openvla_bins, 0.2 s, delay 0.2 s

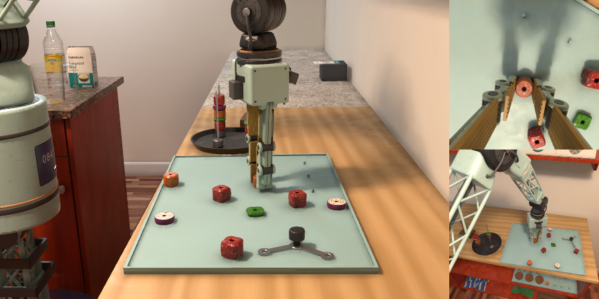R 77 53 1128, 3 95 30, 29 28 -92, 31. Base. Camera 1308, -3 -95 -30

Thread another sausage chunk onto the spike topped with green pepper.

127 113 127 128 128 128 41 128 128 128
